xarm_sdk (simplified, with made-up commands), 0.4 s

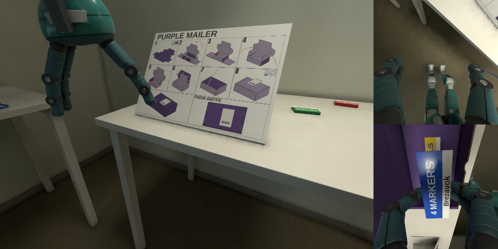R 349 -572 126, 0 0 -100, -92 39 0, 50, tips 0 -33 145, 12 34 146, -12 34 146. L 454 139 124, 10 -7 -99, 7 -99 8, 126, tips 0 75 146, 12 -74 147, -12 -74 147. Base. Head 0 24. Camera 192 0 197, 91 0 -41, 0 -100 0
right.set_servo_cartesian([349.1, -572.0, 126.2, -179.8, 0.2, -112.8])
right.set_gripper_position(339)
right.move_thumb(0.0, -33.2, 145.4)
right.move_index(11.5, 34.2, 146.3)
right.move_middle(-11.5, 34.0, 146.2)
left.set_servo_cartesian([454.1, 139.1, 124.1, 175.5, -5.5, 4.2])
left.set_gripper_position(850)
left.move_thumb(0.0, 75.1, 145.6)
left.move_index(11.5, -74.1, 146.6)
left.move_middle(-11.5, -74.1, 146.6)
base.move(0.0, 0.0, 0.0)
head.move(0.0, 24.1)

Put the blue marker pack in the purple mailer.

right.set_servo_cartesian([335.3, -612.9, 126.0, -180.1, -0.5, -115.3])
right.set_gripper_position(239)
right.move_thumb(0.0, -21.7, 143.1)
right.move_index(11.5, 23.4, 144.5)
right.move_middle(-11.5, 23.1, 144.3)
left.set_servo_cartesian([454.3, 139.3, 124.0, 175.6, -5.4, 4.2])
left.move_thumb(0.0, 75.0, 145.6)
